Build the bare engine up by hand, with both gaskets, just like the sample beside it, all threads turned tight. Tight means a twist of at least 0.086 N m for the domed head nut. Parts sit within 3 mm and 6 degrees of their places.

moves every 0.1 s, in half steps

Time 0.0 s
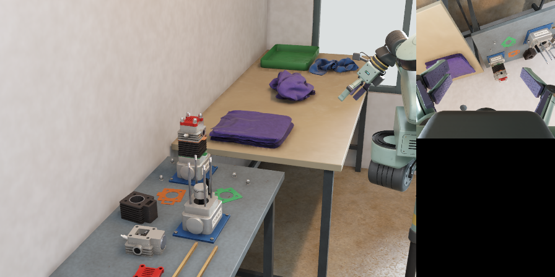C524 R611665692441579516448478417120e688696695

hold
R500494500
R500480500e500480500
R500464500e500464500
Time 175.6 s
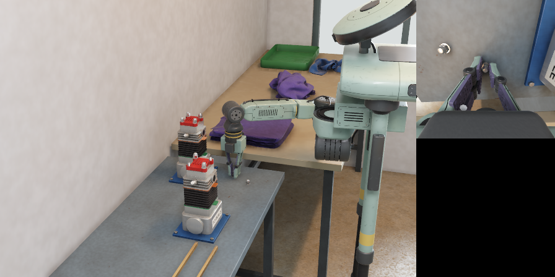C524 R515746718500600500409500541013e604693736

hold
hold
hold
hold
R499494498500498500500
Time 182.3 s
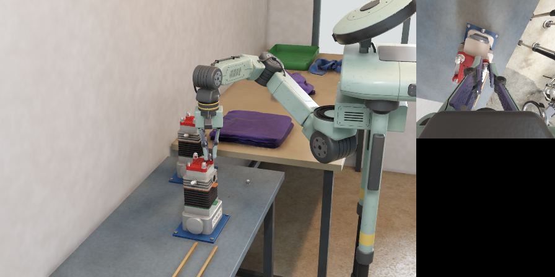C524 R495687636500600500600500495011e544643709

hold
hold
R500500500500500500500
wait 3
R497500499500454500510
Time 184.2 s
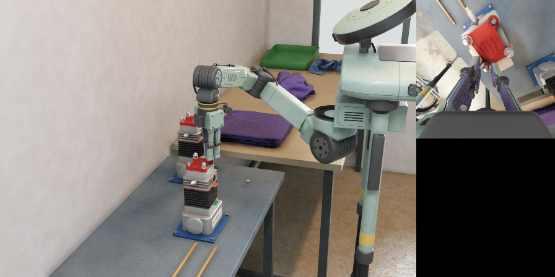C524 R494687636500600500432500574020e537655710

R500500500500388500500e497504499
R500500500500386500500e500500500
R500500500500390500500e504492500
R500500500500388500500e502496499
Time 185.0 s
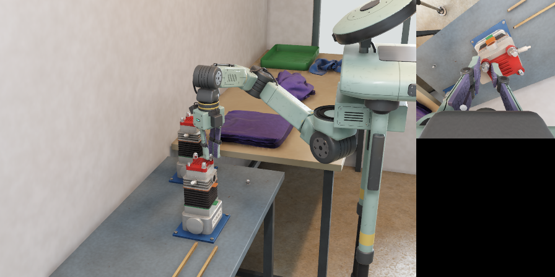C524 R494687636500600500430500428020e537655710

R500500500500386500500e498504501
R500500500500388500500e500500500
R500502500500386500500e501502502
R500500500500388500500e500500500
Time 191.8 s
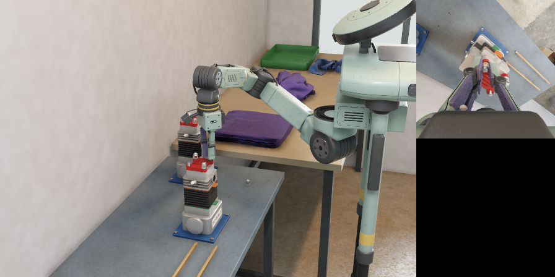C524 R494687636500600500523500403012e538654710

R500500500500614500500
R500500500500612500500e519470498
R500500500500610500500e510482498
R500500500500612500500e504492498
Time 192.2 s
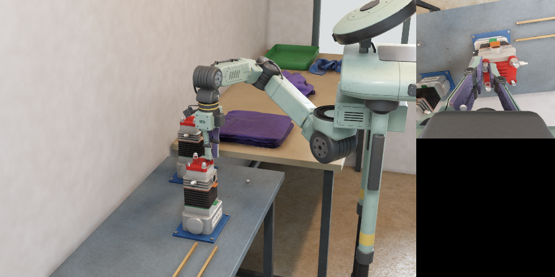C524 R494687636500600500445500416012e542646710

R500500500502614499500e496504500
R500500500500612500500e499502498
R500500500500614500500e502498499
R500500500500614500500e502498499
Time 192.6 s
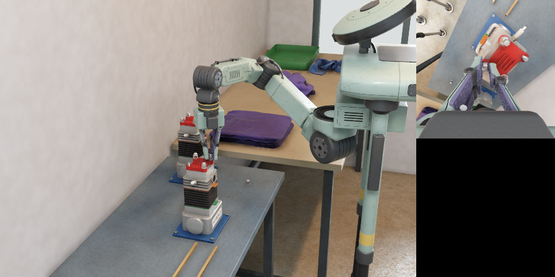C524 R494687636500600500401500483012e543646710

R500500500500612500500e500498500
R500500500500614500500e500500500
R500500500500614500500e498502501
R500500500500612500500e498502501
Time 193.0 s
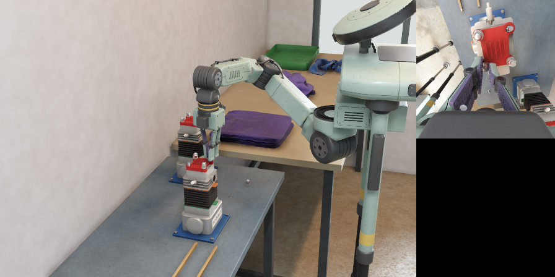C524 R494688636500600500421500561012e542646710

R499500498500610500500e500500500
R499500498500612500500e499500498
R499500498500614500500e500500500
R499500498500614500500e498502501
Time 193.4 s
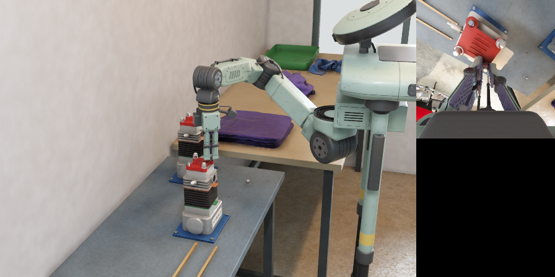C524 R494688636500600500490500599012e542646710

R499500498500612500500e498502501
R499500498500612500500e500500500
R499500498500612500500e500502500
R499500498500612500500e498502501
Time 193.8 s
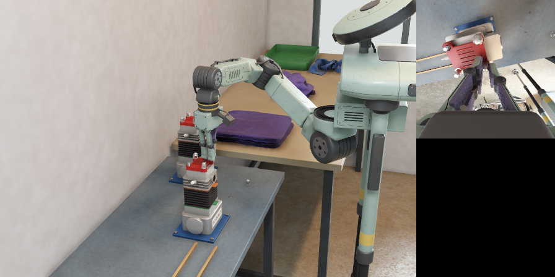C524 R494688636500600500565500576012e542646710

R497500499501614502500e504494498
R497500499501612502500e502496499
R497500499500606500500
R498500501500570500500
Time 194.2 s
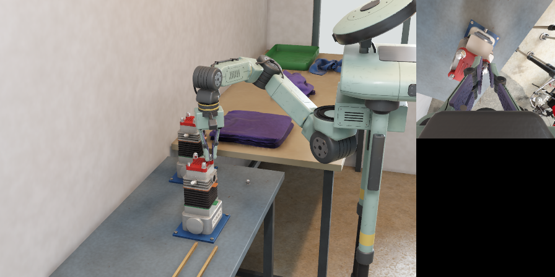C524 R494688636501600500600499507012e543645710

hold
hold
hold
R498500501501454502510
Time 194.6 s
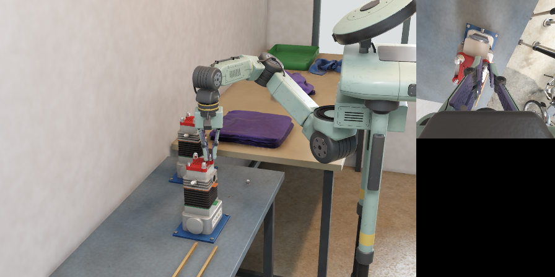C524 R494688636501600500600499495012e544643709

R498500501498410501508
R498500501498390501500
R499500498500386500500e470548502
R501500497502388499500e487518499
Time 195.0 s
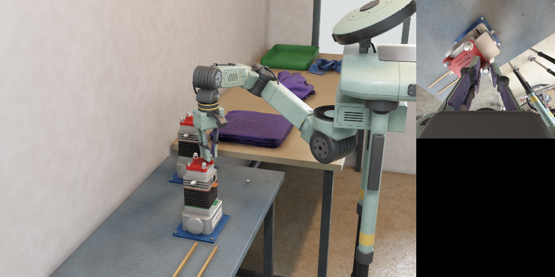C524 R494688636500600500578500562020e538654711

R500500500500388500500e497502499
R501500502500388500500e498504501
R500500500500386500500e500500500
R500500500500386500500e497502499
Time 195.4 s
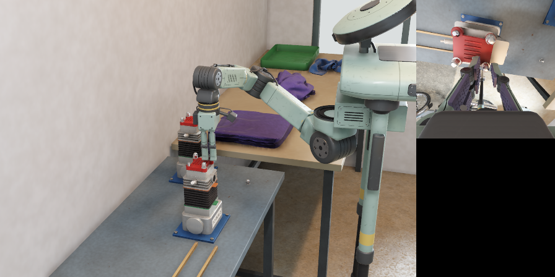C524 R494688636500600500508500600020e537655710

R500500500500388500500e500500500
R500500500500386500500e502496499
R500502500500388500500e497504499
R500500500500388500500e500500500
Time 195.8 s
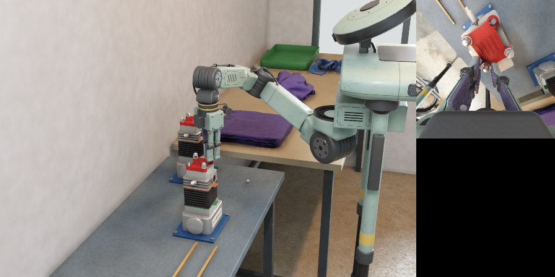C524 R494688636500600500433500574020e537655710

R500500500500386500500e498504501
R500500500500388500500e500500500
R500500500500390500500e500500500
R500500500500388500500e503496501
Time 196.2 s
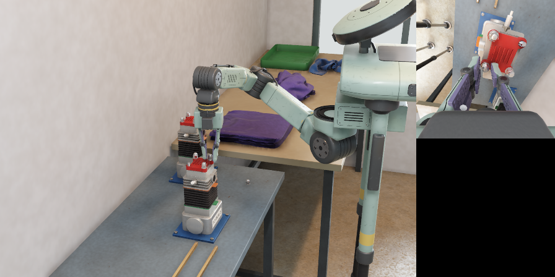C524 R494688636500600500400500502020e537655710

R500500500500386500500e503496501
R500500500500386500500e504494500
R500500500500386500500e498504501
R500500500500388500500e500500500
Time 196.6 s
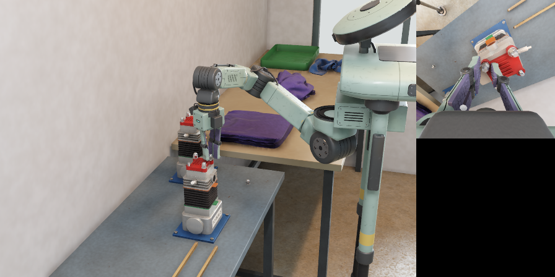C524 R494688636500600500430500428020e537655711

R500500500500386500500e498504501
R500500500500388500500e500500500
R500500500500386500500e502496499
R500500500500388500500e497504499
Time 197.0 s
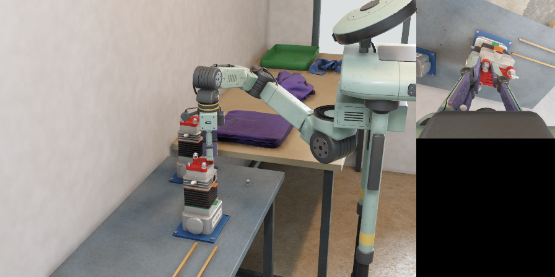C524 R494688636500600500506500400020e537654710

R500500500500396500488e494512501
R500500500500436500500
R500500500500484500500e503496501
R500500500500544500500e515474500
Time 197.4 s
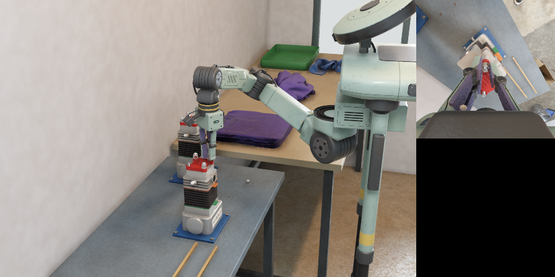C524 R494688636500600500550500414013e536656710

R500500500500588500500e528454499
R500500500500610500500
R501500502500612500500
R501500502500612500500e514476496
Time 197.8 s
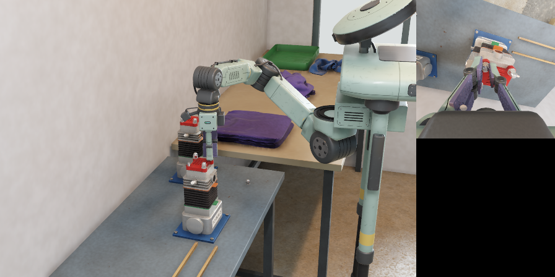C524 R494688636500600500481500402012e542647710

R500500500502610499500e501494497
R500500500502610499500e495504498
R500500500500614500500e500500500
R500500500500612500500e501502502
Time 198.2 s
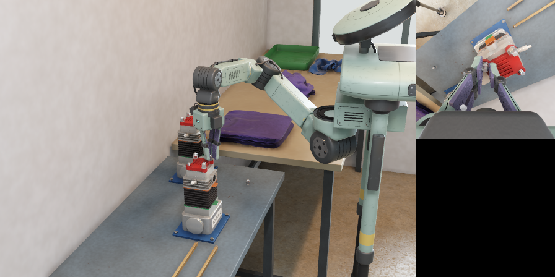C524 R494688636500600500416500446012e542646710

R500500500500612500500e496506502
R500500500500614500500e500500500
R500500500500612500500e500500500
R500500500500612500500e504494498
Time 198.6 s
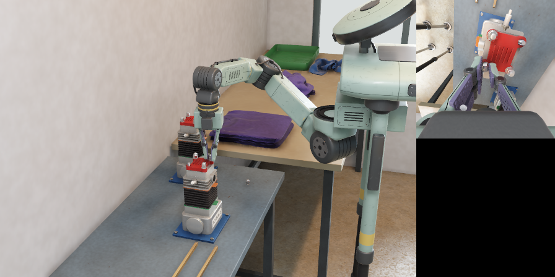C524 R494688636500600500403500524012e542647710

R500500500500612500500e502496499
R499500498500612500500e496504502
R499500498500612500500e500500500
R499500498500612500500e502498499
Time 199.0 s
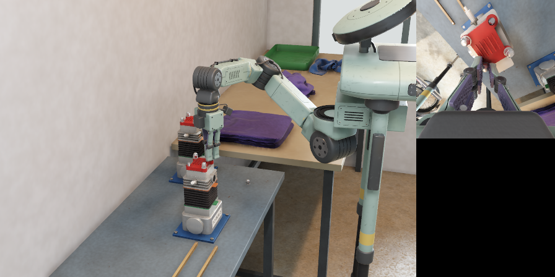C524 R494688636500600500450500587012e542646710

R499500498500614500500e496508502
R499500498501612502500e498502501
R499500498501614502500e502496499
R499500498500614500500e498504501
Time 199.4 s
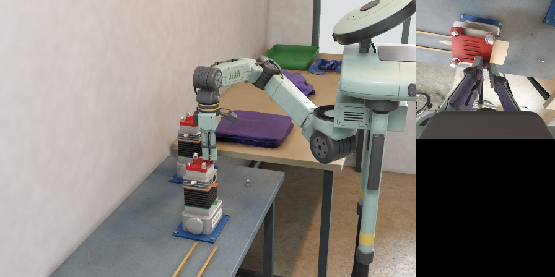C524 R494688636500600501529499596012e542646710

R497500499500614500500e500500500
R497500499500612500500e502496499
R497500499501612502500e503498501
R497500499501612502500e506492499
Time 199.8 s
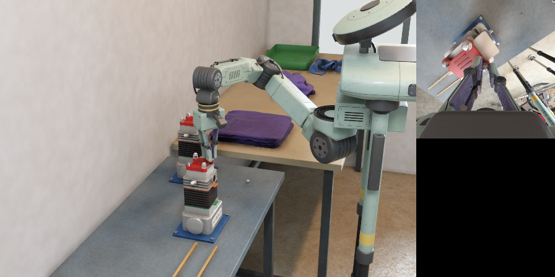C524 R495688636501600500590499544012e542646710

R497500499501604502500
R498500501501568502500
R498500501499528503500
hold
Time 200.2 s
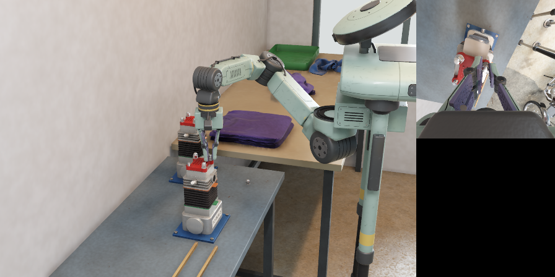C524 R495688636500600500600500495012e545642709

R498500501500500500500
hold
hold
R498500501500454500510
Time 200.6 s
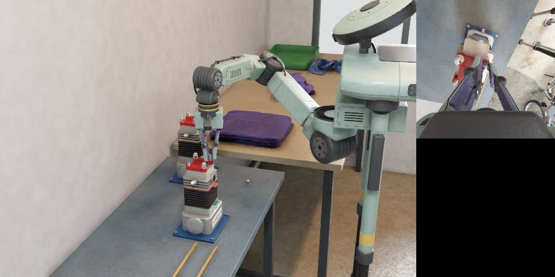C524 R495688636500600500600500495012e545642709

R498500501500408500508
R498500501500386500500e466554506
R500500500500388500500
R502500499500386500500e481532502
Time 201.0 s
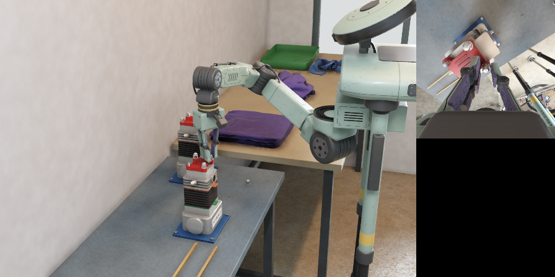C524 R494688636500600500578500563020e538653711

R500502500500388500500e489518500
R500500500500388500500e500498500
R500500500500386500500e497502499
R500500500500388500500e500500500
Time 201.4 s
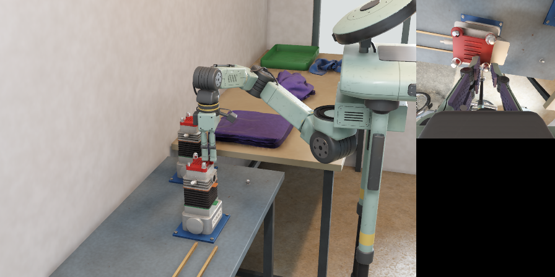C524 R494688636500600500508500600020e537655711

R500500500500386500500e503498501
R500500500500386500500e497502499
R500500500500388500500e500500500
R500500500500386500500e497502499
